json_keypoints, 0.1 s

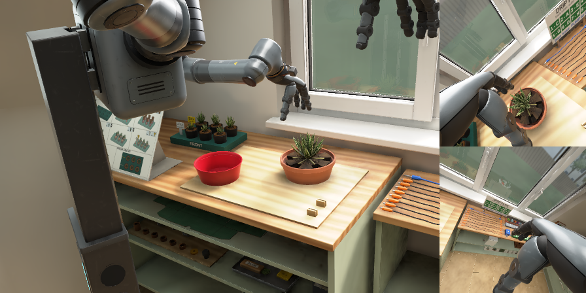R 382 -449 1379, 0 0 -100, 100 0 0, 96, tips 17 -13 122, 29 106 123, 6 107 125, -18 107 121. L 535 58 1080, -1 -1 -100, -94 -33 1, 96, tips 17 13 122, 29 -105 124, 6 -107 125, -18 -107 121. Base. Camera -189 -998 1520, 37 84 -39, 89 -44 -10
{"right": {"points": [382.1, -449.2, 1498.6, 324.4, -449.4, 1378.5, 440.4, -448.9, 1378.8], "thumb": [16.8, -12.7, 121.9], "index": [29.1, 106.0, 123.5], "middle": [5.6, 107.0, 124.6], "ring": [-18.0, 106.8, 121.1]}, "left": {"points": [535.9, 59.0, 1200.0, 480.4, 38.6, 1080.6, 589.8, 77.1, 1079.4], "thumb": [16.8, 12.8, 121.9], "index": [28.9, -104.7, 123.9], "middle": [5.6, -106.9, 124.8], "ring": [-18.0, -106.9, 121.1]}, "base": [0.0, 0.0, 0.000]}

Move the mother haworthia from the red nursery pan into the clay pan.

{"right": {"points": [382.2, -448.7, 1498.8, 324.5, -448.9, 1378.6, 440.5, -448.4, 1378.9], "index": [29.1, 105.9, 123.5]}, "left": {"points": [526.9, 51.4, 1201.9, 470.7, 31.1, 1082.7, 580.0, 69.7, 1081.0], "thumb": [16.9, 13.1, 121.8], "index": [28.9, -107.0, 123.3], "middle": [5.6, -107.0, 124.8], "ring": [-18.4, -106.8, 121.2]}, "base": [0.0, 0.1, 0.000]}
